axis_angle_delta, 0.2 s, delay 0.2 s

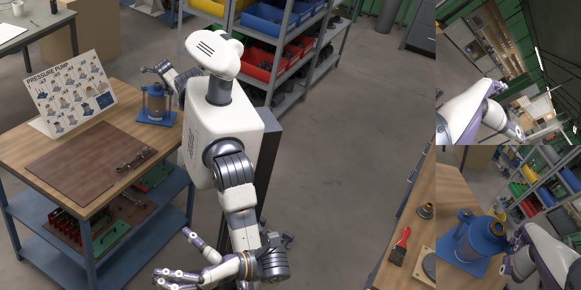R 30 -737 175, -8 3 -100, -42 -91 1, 13, tips 17 27 106, 17 67 108, 6 44 74, -10 40 66, -21 39 59. L 292 476 592, 74 -65 15, -66 -75 3, 96, tips 15 12 123, 21 -106 124, 4 -106 125, -13 -107 122, -28 -104 102. Base. Camera 437 986 1324, -29 -72 -63, -95 29 11

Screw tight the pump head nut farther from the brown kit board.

right position: -1.8 0.5 0.1; rotation: 0.35 -0.31 -0.88 0.1; gripper: 1.3; thumb: 0.0 -0.1 0.1; index: 0.0 0.0 0.0; middle: 0.0 0.0 0.0; ring: 0.0 0.0 0.0; little: -0.1 0.0 0.0
left position: -0.1 0.1 0.0
base: 0.0 0.0 0.0
